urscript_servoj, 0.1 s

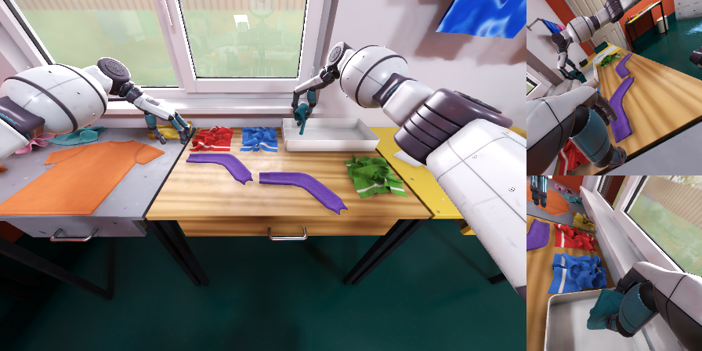R joints 125 19 -72 32 99 -69 -41, 1059 -176 889, -1 2 -100, 64 77 0, 20, tips 21 34 153, 29 74 154, 6 74 154. L joints 121 47 -78 59 121 -86 -77, 875 357 863, 0 -5 -100, -2 100 -5, 60, tips 21 -18 154, 30 -98 155, 5 -98 155. Torso joints 265. Base. Head 0 42. Camera 266 0 1220, 74 0 -67, 0 -100 0
servoj([2.1754, 0.3308, -1.2591, 0.5532, 1.7254, -1.2001, -0.7215]) # right
rq_move(212) # right
set_thumb([0.021, 0.034, 0.153]) # right
set_index([0.029, 0.074, 0.154]) # right
set_middle([0.006, 0.074, 0.154]) # right
servoj([2.1147, 0.8135, -1.3531, 1.0211, 2.1180, -1.5039, -1.3508]) # left
rq_move(127) # left
set_thumb([0.021, -0.018, 0.154]) # left
set_index([0.030, -0.098, 0.155]) # left
set_middle([0.005, -0.098, 0.155]) # left
set_torso([0.265])
set_base([0.000, 0.000, 0.0000])
set_head([0.0011, 0.7321])

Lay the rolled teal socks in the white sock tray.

servoj([2.1783, 0.3046, -1.2589, 0.4947, 1.7190, -1.1970, -0.7453]) # right
rq_move(215) # right
set_thumb([0.021, 0.035, 0.153]) # right
set_index([0.029, 0.074, 0.153]) # right
set_middle([0.006, 0.075, 0.154]) # right
servoj([2.1192, 0.7910, -1.3566, 1.0179, 2.0952, -1.5011, -1.3391]) # left
set_base([0.000, 0.000, -0.0002])
